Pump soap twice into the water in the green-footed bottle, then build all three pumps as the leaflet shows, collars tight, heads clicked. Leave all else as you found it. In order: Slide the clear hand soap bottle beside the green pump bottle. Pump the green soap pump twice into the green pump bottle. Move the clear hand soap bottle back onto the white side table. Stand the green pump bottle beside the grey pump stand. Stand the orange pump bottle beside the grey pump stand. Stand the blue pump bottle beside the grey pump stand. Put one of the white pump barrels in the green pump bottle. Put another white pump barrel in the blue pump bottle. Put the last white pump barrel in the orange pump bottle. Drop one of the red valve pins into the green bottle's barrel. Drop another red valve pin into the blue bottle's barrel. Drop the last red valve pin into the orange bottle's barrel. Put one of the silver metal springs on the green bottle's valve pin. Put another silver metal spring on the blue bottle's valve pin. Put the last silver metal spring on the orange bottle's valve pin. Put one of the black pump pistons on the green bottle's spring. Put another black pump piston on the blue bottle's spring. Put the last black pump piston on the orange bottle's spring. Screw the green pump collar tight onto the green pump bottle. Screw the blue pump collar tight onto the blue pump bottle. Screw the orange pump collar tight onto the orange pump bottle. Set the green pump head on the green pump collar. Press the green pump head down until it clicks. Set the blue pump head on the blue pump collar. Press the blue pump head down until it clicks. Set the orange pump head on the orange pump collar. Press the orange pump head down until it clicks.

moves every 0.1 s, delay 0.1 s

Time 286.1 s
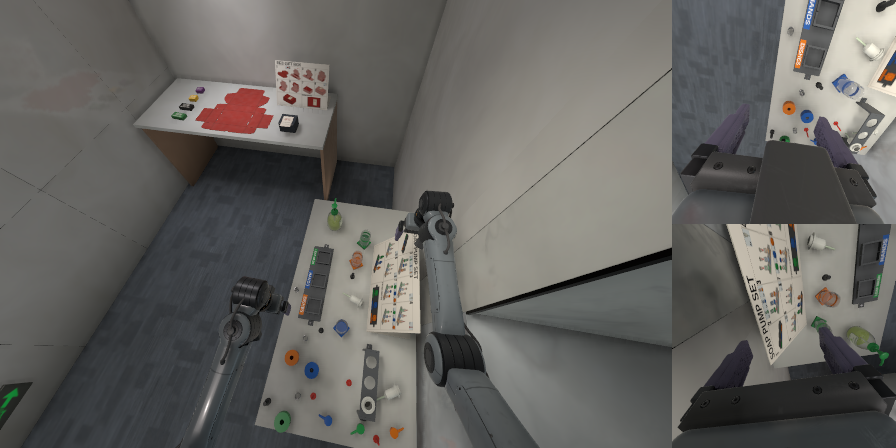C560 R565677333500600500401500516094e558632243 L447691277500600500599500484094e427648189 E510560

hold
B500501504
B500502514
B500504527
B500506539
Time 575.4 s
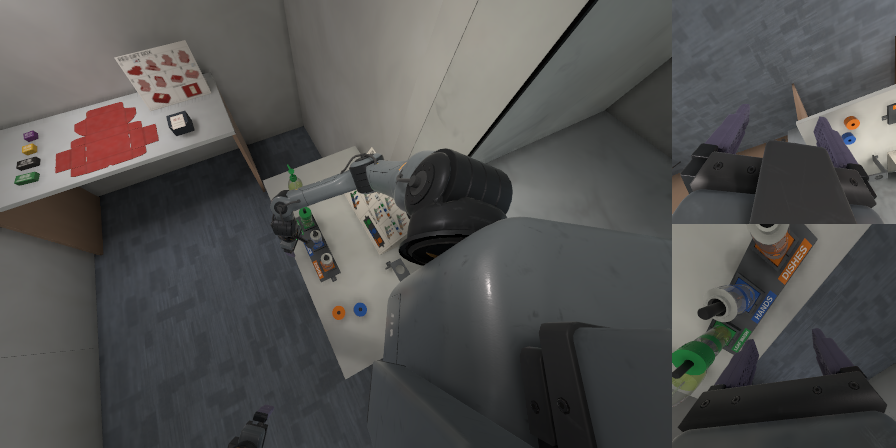C566 R454728326500600500475500403076e521630347 L448693186500600500518500598094e535650165 E420566

R503505478500482500500
R504505479500482500500
R505504479500481500500
R505504479500481500500
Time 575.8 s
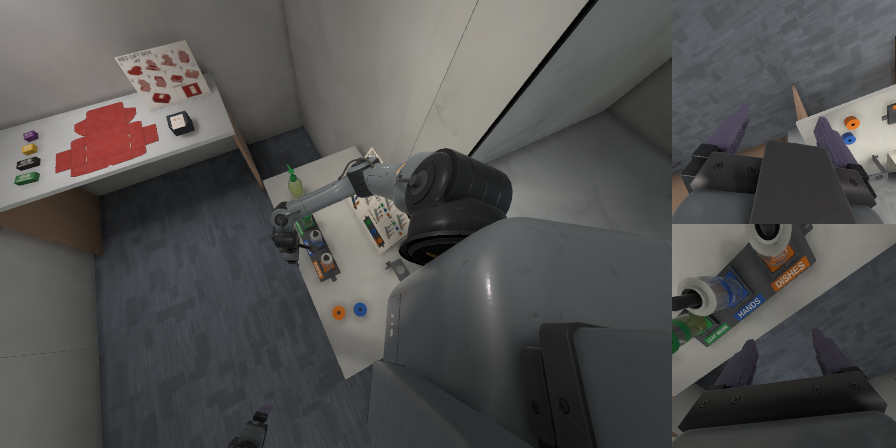C566 R456730316500600500504500400076e519631345 L448693186500600500518500598094e535650165 E420566

R506505480500482500500
R507505481500482500500
R508505481500482500500
R509505481500482500500
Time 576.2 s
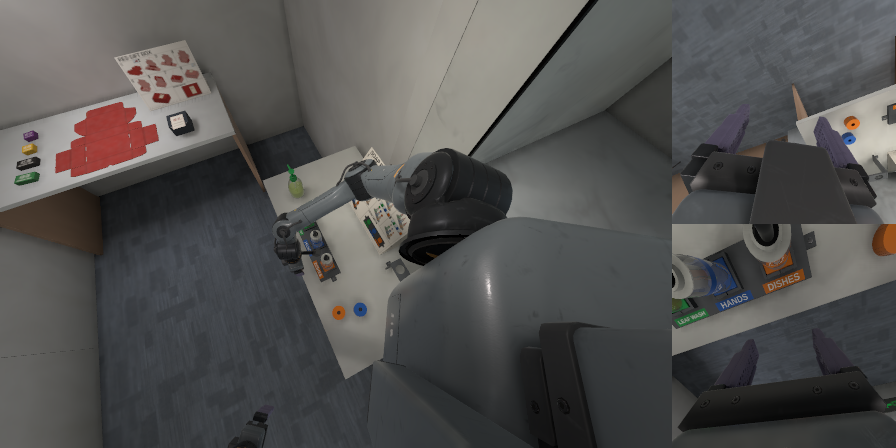C566 R458732307500600500532500405076e518632344 L448693186500600500518500598094e535650165 E420566

R510505482500481500500
R510505483500481500500
R510505483500482500500
R511505483500482500500
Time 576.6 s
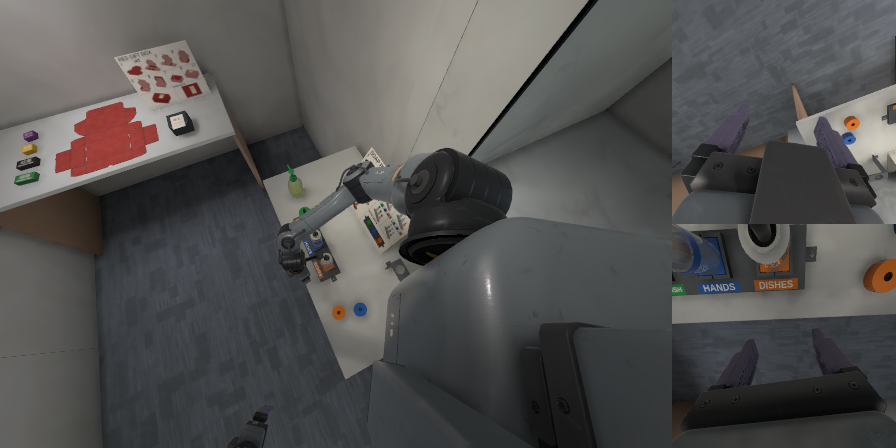C566 R462735299500600500558500419076e517633342 L448693186500600500518500598094e535650165 E420566

R512505484500482500500
R513505484500481500500
R514505484500481500500e496499500
R515505485500482500500
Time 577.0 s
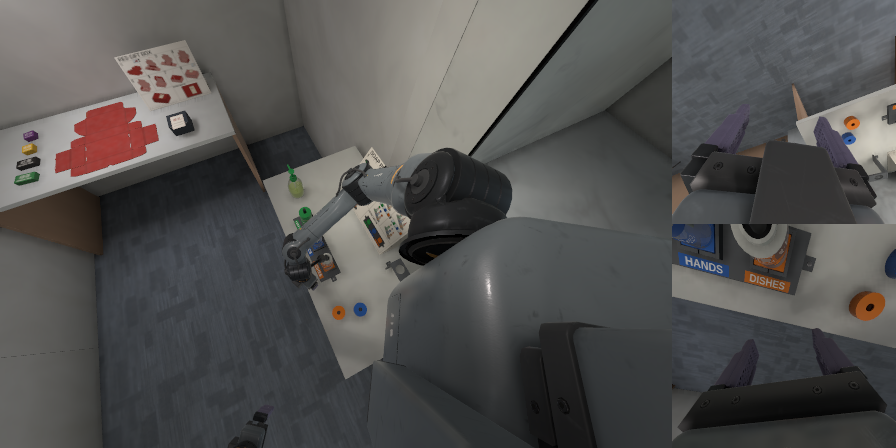C566 R468737292500600500579500438076e516634341 L448693186500600500518500598094e535650165 E420566

R515505486500482500500
R516505486500482500500
R517505486500482500500
R518505487500481500500
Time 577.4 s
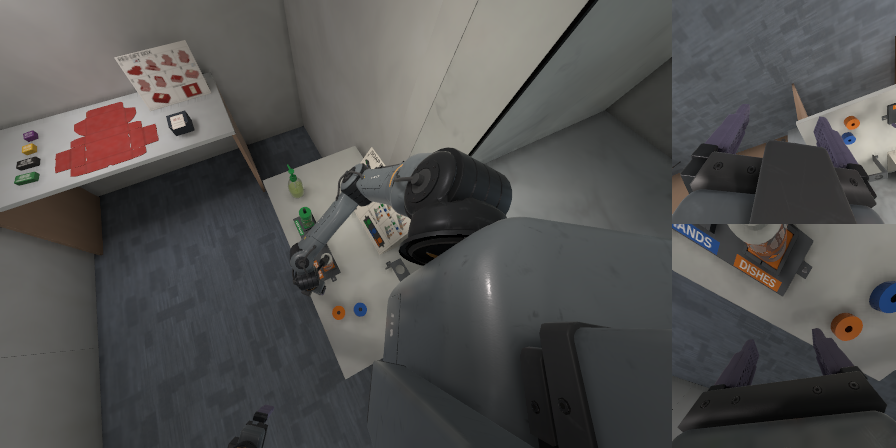C566 R476740284500600500594501466076e515634340 L448693186500600500518500598094e535650165 E420566

R518505487500481500500
R519505488500482500500
R520505488500482500500
R521505489500482500500
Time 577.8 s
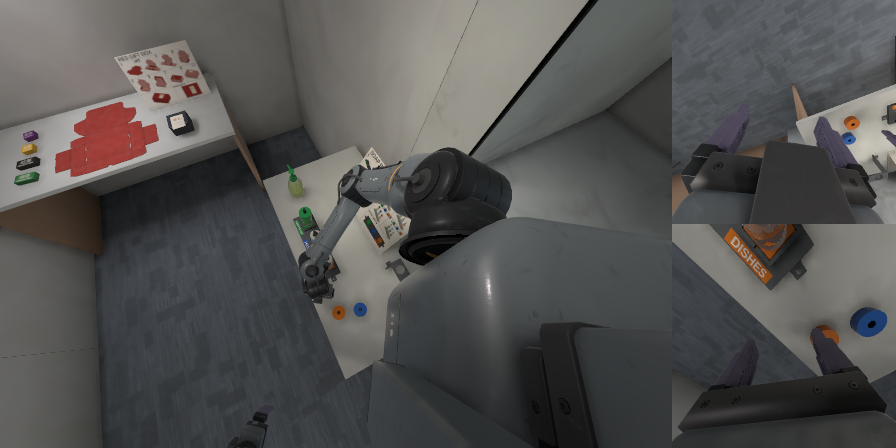C566 R484742279499600500600501495076e515634340 L448693186500600500518500598094e535650165 E420566

R521504489500482500500
R522505490500481499500
R523505490500481499500
R523505491500482500500
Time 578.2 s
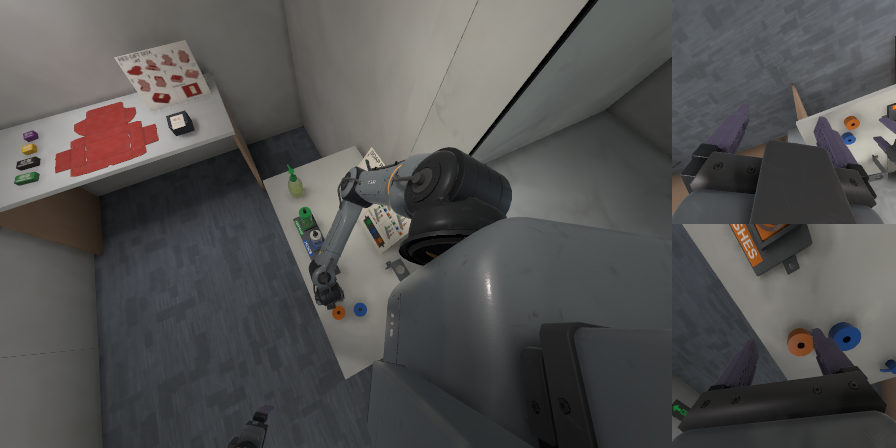C566 R492744274500600500598500520076e514635339 L448693186500600500518500598094e535650165 E420566

R525505491500482500500
R526505491500482500500
R526505491499481500500
R526505493500481500500e493500496
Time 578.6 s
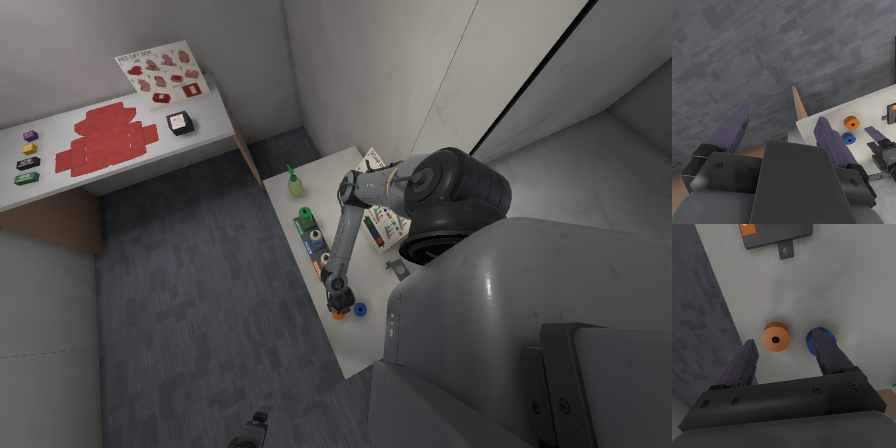C566 R503746270500600500588500547076e514635338 L448693186500600500518500598094e535650165 E420566

R527505494500482500500e492501494
R528505493500482500500
R528504494500482500500
R524502495500484500500
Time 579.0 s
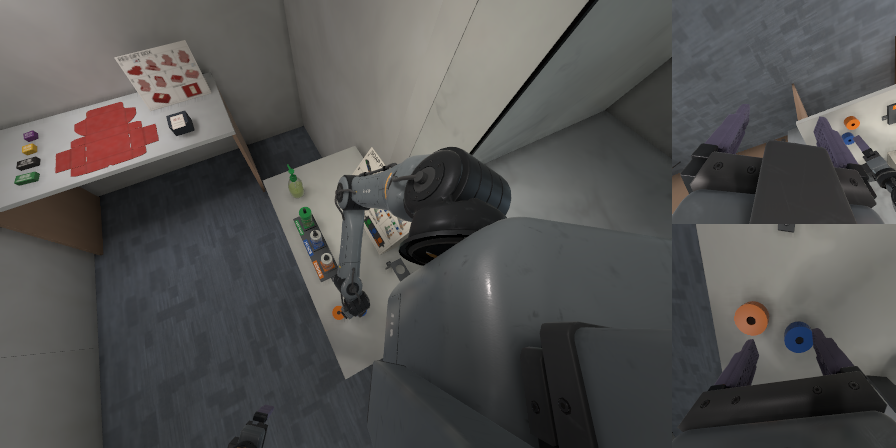C566 R515748267500600500571500570076e511636335 L448693186500600500518500598094e535650165 E420566

R518501496500488500500
R511502497500493500500
R504502499
hold
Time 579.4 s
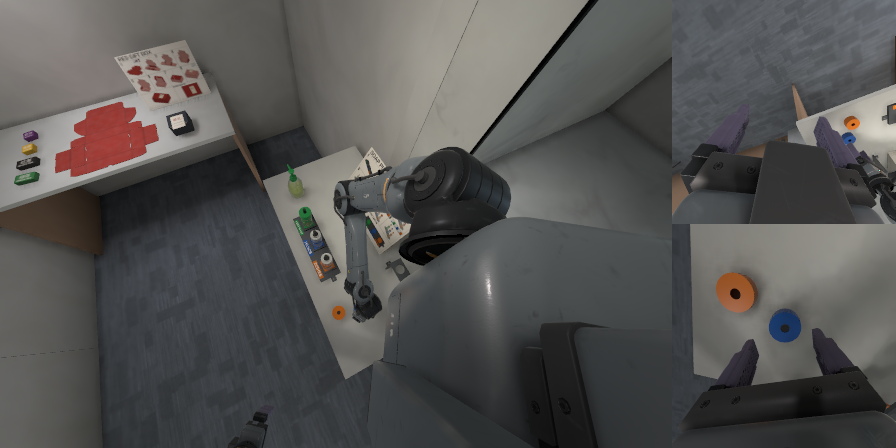C566 R524749265500600500557500582076e509637333 L448693186500600500518500598094e535650165 E420566

R500501500
hold
hold
R499509500
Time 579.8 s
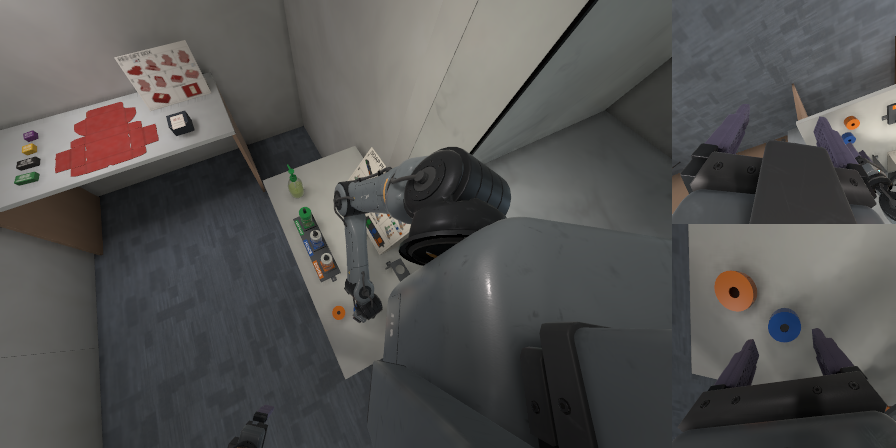C566 R524750265500600500557500582076e510637332 L448693186500600500518500598094e535650165 E420566

R499518501
R500521501
R500520501
R500517501
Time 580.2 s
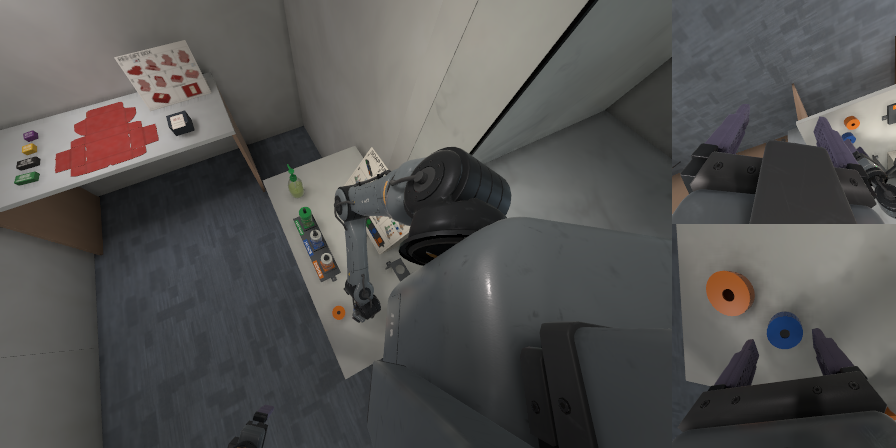C566 R524757265500600500557500582076e510640328 L448693186500600500518500598094e535650165 E420566

R500514500
R500512500
R500511500500500500493
R499511500
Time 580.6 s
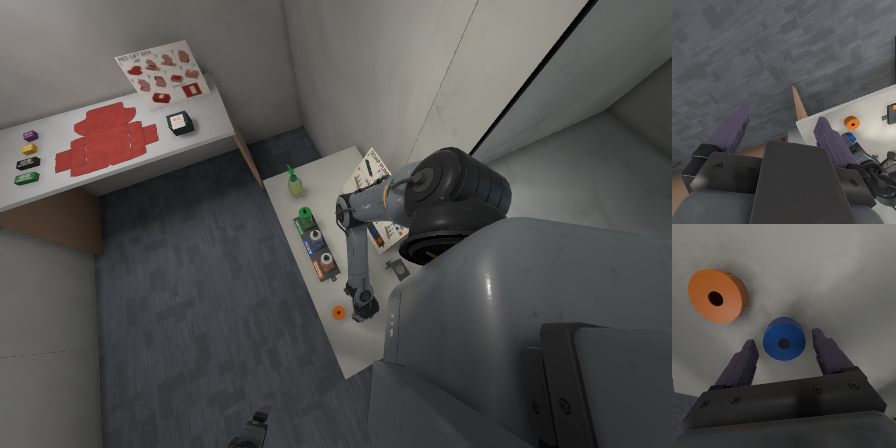C566 R524763265500600500557500582076e511641325 L448693186500600500518500598094e535650165 E420566

R500511500
hold
R500502500500500500493
R499500500500500500494
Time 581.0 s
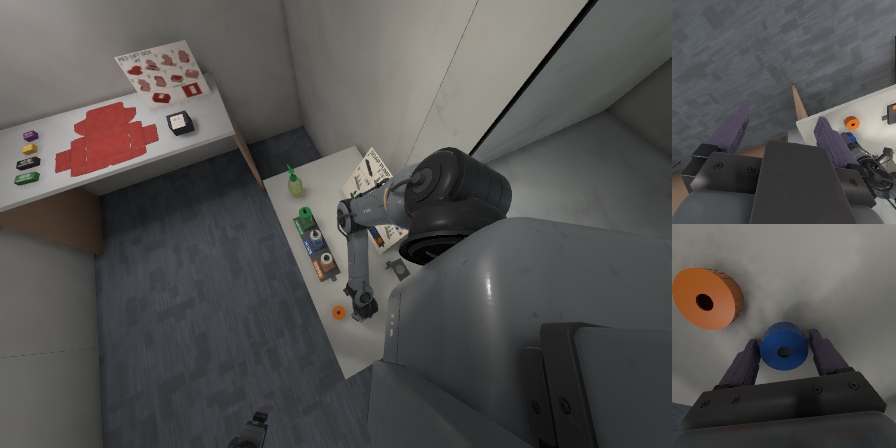C566 R524767266500600500557500582069e512643322 L448693186500600500518500598094e535650165 E420566

R500500499500500500493
R500500500
R500500500500500500493
hold
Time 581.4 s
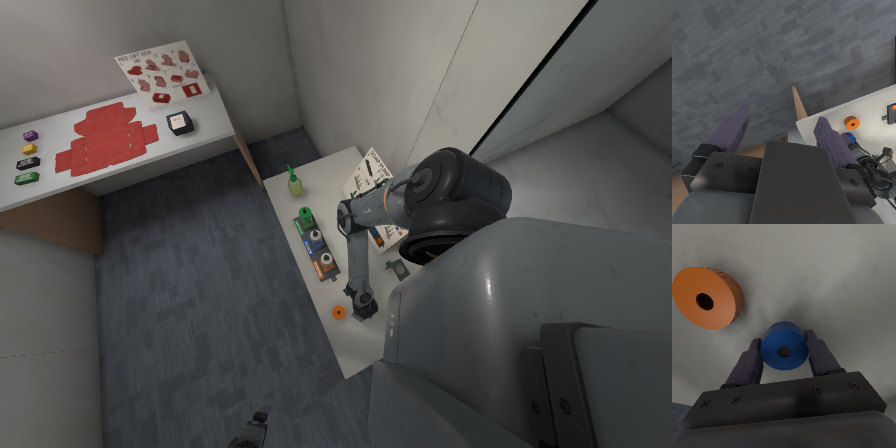C566 R523767265500600500557500582058e512643322 L448693186500600500518500598094e535650165 E420566

hold
hold
R500500500500500500493
R500500500500500500504
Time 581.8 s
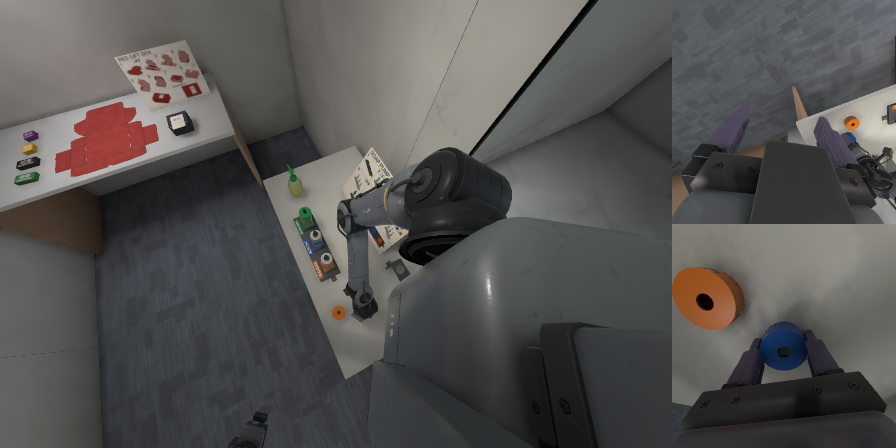C566 R523767265500600500557500582056e512643322 L448693186500600500518500598094e535650165 E420566

hold
hold
hold
hold
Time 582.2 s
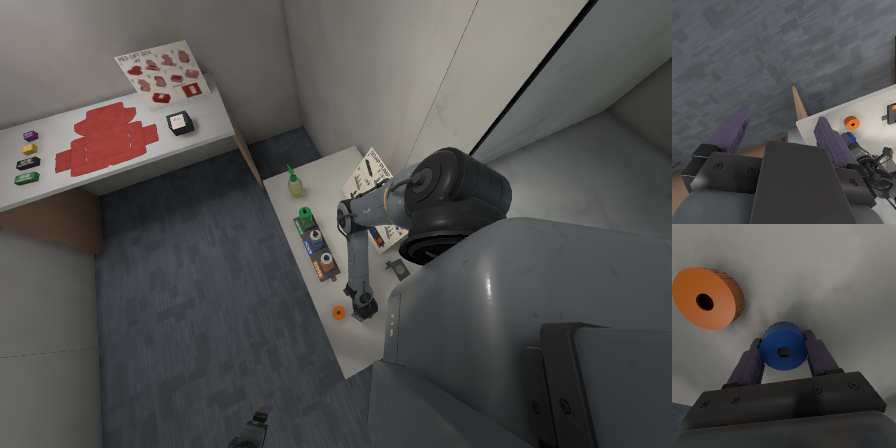C566 R523767265500600500557500582056e512643322 L448693186500600500518500598094e535650165 E420566

hold
hold
R500489500
R499479502
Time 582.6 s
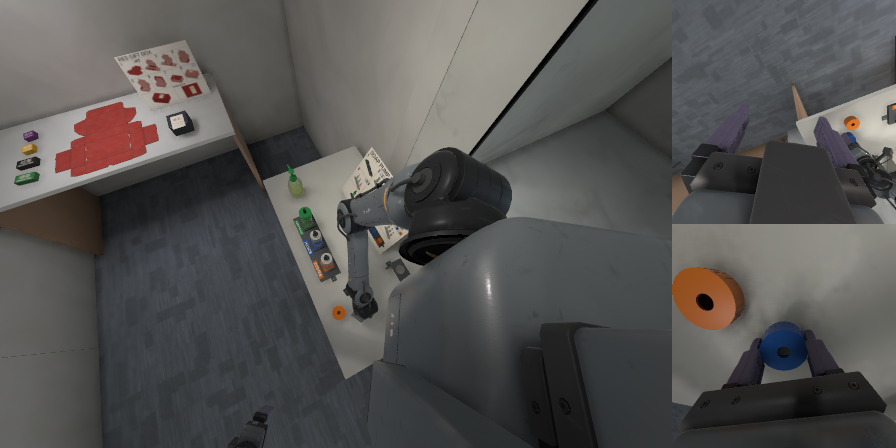C566 R523767265500600500557500582056e512643322 L448693186500600500518500598094e535650165 E420566

R496475507500497500500
R493475511500494500500
R489475518500491500500e485482522
R485476524500488500500
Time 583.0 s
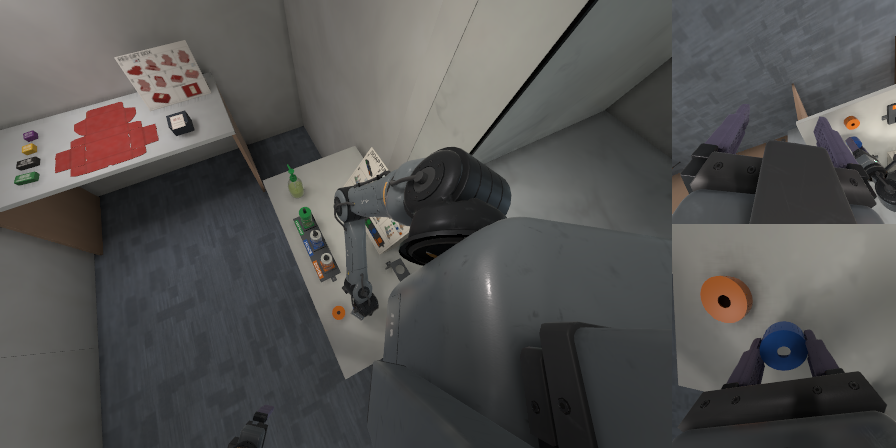C566 R522757268500600500553500585056e509638330 L448693186500600500518500598094e535650165 E420566

R482474529500486499500
R481471531500484499500e492471532
R479470533500483500500e498469534
R478469534500483500500e498467532
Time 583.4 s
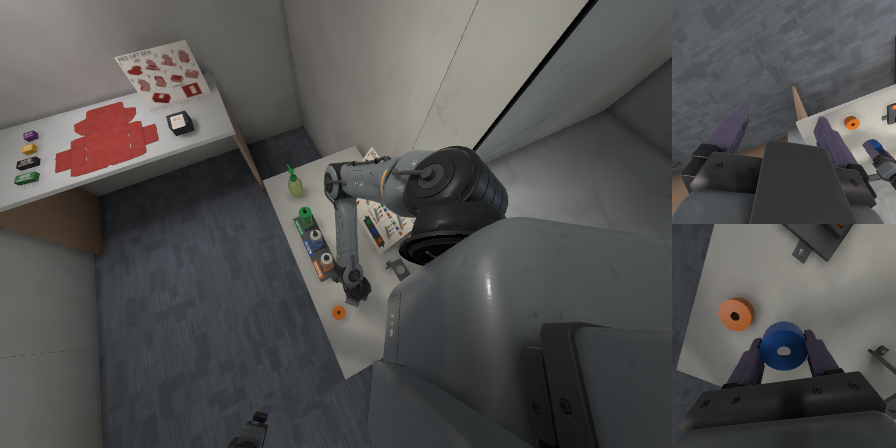C566 R514745280500600500534500594056e503627343 L448693186500600500518500598094e535650165 E420566

R479469533500483500500e502467530
R479470533500483500500e509468529
R480471532500484500500
R480473530500485500500
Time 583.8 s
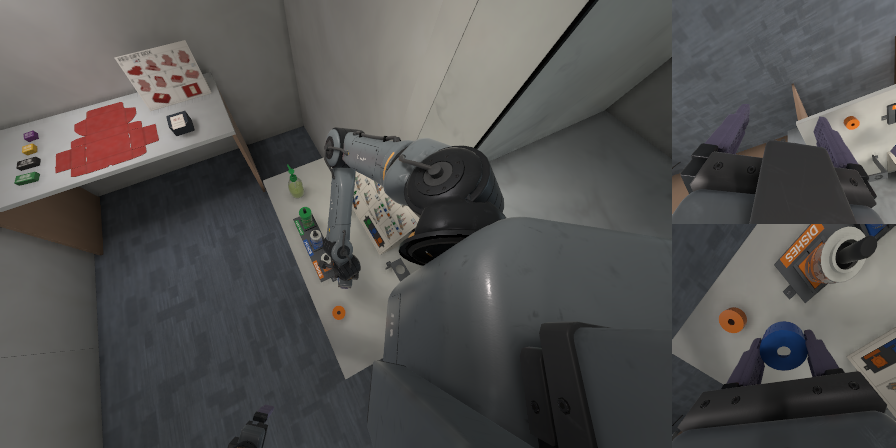C566 R505731295500600500508500600056e505612357 L448693186500600500518500598094e535650165 E420566

R483477525500487500500
R487483521500489500500
R488491520500490500500e508486510
R485497522500489500500e511492508
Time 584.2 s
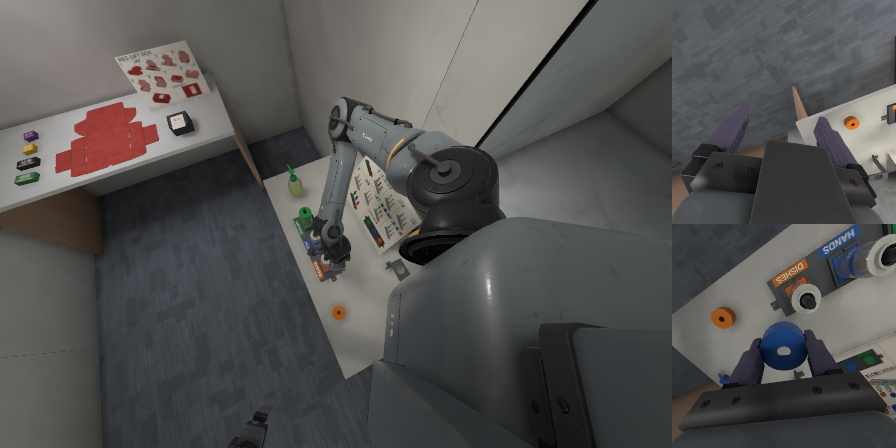C566 R497720308500600499485501599056e508599366 L448693186500600500518500598094e535650165 E420566

R482499527501486500500
R480500532501484500500
R478500534500483500500
R478500534500482500500
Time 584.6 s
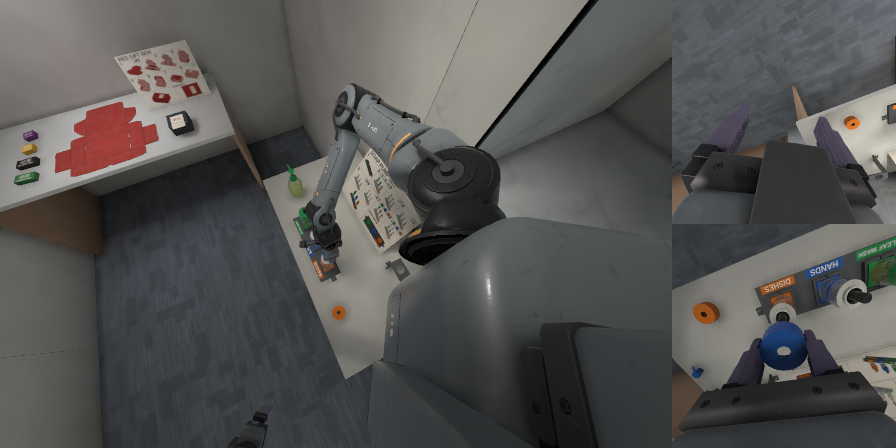C566 R490719319500600500466500594056e511595368 L448693186500600500518500598094e535650165 E420566

R478500535500482500500
R478501535500483500500
R478501534500483500500
R478500533500482500500
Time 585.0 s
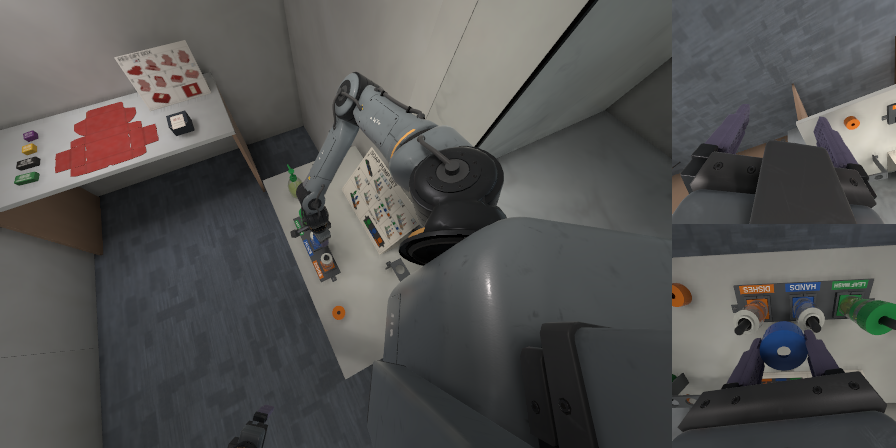C566 R480720334500600500442500582056e511591370 L448693186500600500518500598094e535650165 E420566

R479499533500483501500e501498501
R480500531500484500500
R484498525501487500500
R486496517501491501500
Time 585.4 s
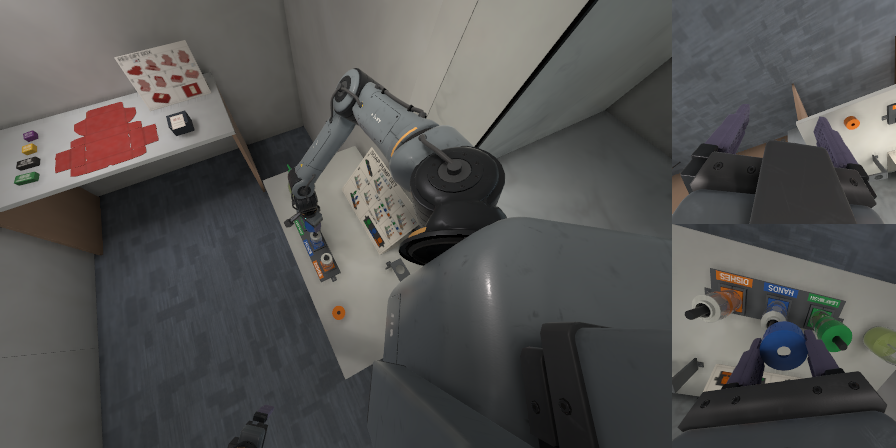C566 R471720349500600499423501564056e510589370 L448693186500600500518500598094e535650165 E420566

R494499509500495500500
R499502503
R501503500
R502502500
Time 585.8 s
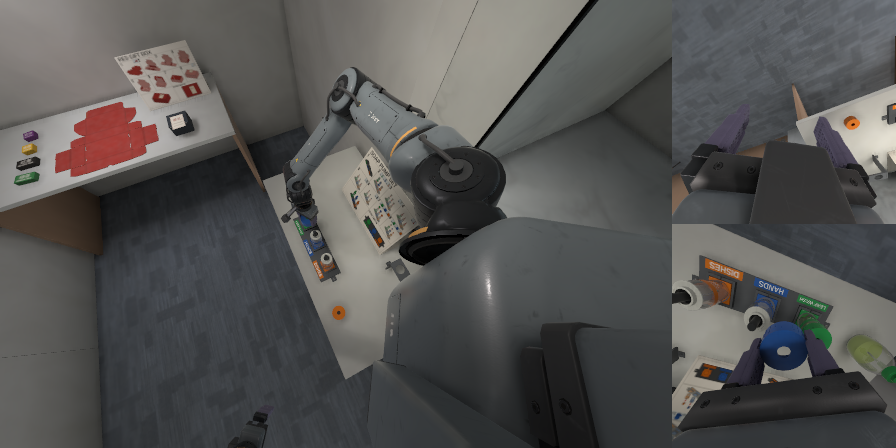C566 R467719354500600500418500557056e508589369 L448693186500600500518500598094e535650165 E420566

R501501500
hold
hold
hold
